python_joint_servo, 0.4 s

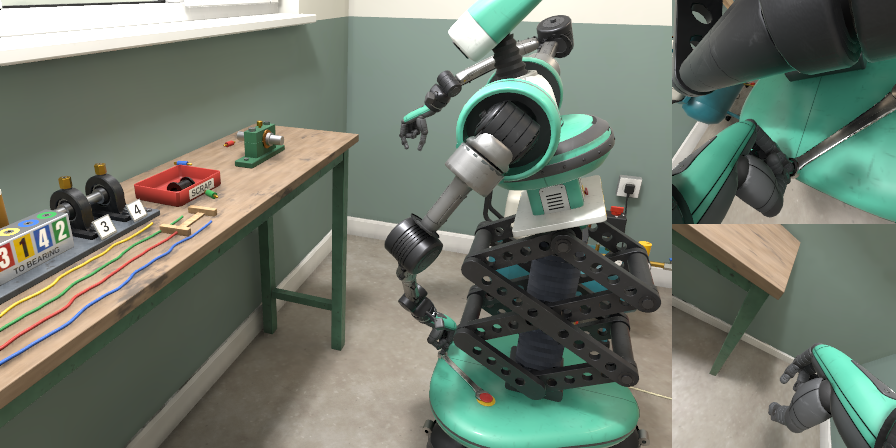R joints 53 122 -42 144 -112 43 -118, 428 -350 766, -5 0 -100, 98 -17 -5, 17, tips 15 24 125, 15 69 125, 6 44 75, -10 40 67, -21 39 60. L joints 56 16 -113 66 -82 31 81, 221 2 279, 0 -1 -100, 69 72 0, 0, tips 21 -45 80, 17 -48 124, 6 -44 74, -10 -40 66, -22 -39 59. Torso joints 81. Base. Camera 43 1300 1227, 33 -85 -40, -93 -37 1
right.servo_j([0.921, 2.125, -0.735, 2.507, -1.949, 0.755, -2.060])
right.gripper.move(0.017)
right.move_thumb(0.015, 0.024, 0.125)
right.move_index(0.015, 0.069, 0.125)
right.move_middle(0.006, 0.044, 0.075)
right.move_ring(-0.010, 0.040, 0.067)
right.move_little(-0.021, 0.039, 0.060)
left.servo_j([0.974, 0.286, -1.971, 1.148, -1.427, 0.548, 1.420])
left.gripper.move(0.000)
left.move_thumb(0.021, -0.045, 0.080)
left.move_index(0.017, -0.048, 0.124)
left.move_middle(0.006, -0.044, 0.074)
left.move_ring(-0.010, -0.040, 0.066)
left.move_little(-0.022, -0.039, 0.059)
torso.move(0.081)
base.move(0.000, 0.000, 0.000)

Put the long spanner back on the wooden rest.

right.move_thumb(0.015, 0.025, 0.124)
left.servo_j([0.975, 0.324, -1.941, 1.148, -1.394, 0.557, 1.377])
left.move_thumb(0.022, -0.045, 0.081)
left.move_middle(0.007, -0.044, 0.074)
